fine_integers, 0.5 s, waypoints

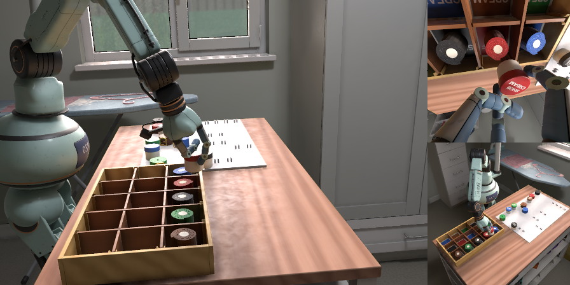R 457 -351 120, 30 19 -94, 49 81 32, 45, tips 0 28 102, 48 29 147, -7 2 146. Base. Camera 441 -1333 475, 6 95 -30, 100 -8 -4
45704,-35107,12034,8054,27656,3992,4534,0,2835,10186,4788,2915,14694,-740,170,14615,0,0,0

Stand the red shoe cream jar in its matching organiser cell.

39120,-46156,12138,8217,27655,3873,3053,0,2817,10185,3464,2259,14632,415,536,14195,6,3,1
